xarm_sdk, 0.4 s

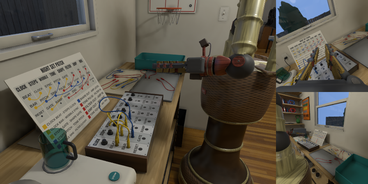R 548 317 1103, 80 -58 -16, -60 -72 -34, 24. Base. Camera 687 1012 1318, -7 -90 -42, -100 8 0
arm.set_servo_cartesian([548.5, 317.4, 1102.7, -115.5, -68.0, -102.5])
arm.set_gripper_position(156)
base.move(0.0, 0.0, 0.0)

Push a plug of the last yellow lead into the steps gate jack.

arm.set_servo_cartesian([571.7, 208.1, 1103.0, -120.2, -38.1, -130.8])
